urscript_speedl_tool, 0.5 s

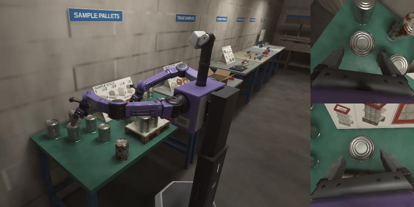R -143 693 1427, -41 89 21, 46 0 89, 94. L -475 692 1151, -46 88 10, 22 0 98, 94. Base. Camera 847, 3 42 91, 100 -6 0

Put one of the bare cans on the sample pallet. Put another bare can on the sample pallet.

speedl(in_tool([-0.005, -0.002, 0.073, 0.00, 0.00, 0.00]), a=5) # right
rq_move(0) # right
speedl(in_tool([-0.001, -0.002, 0.076, 0.00, 0.00, 0.00]), a=5) # left
rq_move(0) # left
set_base([0.000, 0.000, 0.000])
